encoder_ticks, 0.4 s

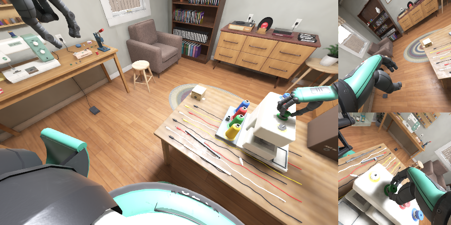R joints 84 52 -85 55 125 -81 -88, 548 -335 266, 2 2 -100, 7 100 2, 22, tips 15 27 124, 24 63 125, 6 64 125, -10 43 56, -22 42 51. L joints 114 107 -63 127 98 -89 22, 318 398 548, 14 0 -99, -99 0 -14, 40, tips 15 -19 125, 24 -74 126, 6 -74 125, -10 -40 66, -21 -40 59. Torso joints 332. Base. Head 20 48. Camera 93 27 644, 59 23 -77, 34 -94 -2
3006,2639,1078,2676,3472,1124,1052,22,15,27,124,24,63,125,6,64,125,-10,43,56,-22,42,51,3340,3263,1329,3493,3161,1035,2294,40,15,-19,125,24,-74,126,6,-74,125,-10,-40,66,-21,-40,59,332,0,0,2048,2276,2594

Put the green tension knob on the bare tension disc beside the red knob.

3021,2667,1046,2716,3487,1169,1091,7,16,40,121,23,56,123,5,57,122,-10,43,56,-21,41,51,3341,3260,1332,3493,3162,1032,2295,40,16,-19,125,24,-75,126,6,-74,125,-10,-40,66,-21,-40,59,331,0,0,2048,2276,2594
